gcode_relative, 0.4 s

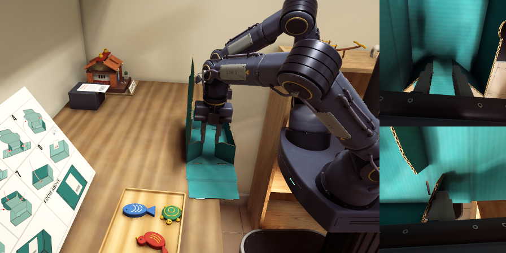R 390 -225 865, 0 17 -98, -6 -98 -17, 0. L 444 -13 900, 1 -1 -100, -100 6 -2, 32. Base. Camera 567 791 1393, -6 -87 -49, -100 4 5

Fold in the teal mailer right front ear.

T1 G91 G1 X-0.8 Y53.9 Z-6.5 A-5.0 B0.7 C-0.2 S0.0
T2 G91 G1 X0.1 Y0.3 Z0.0 A0.0 B0.0 C0.0 S33.8
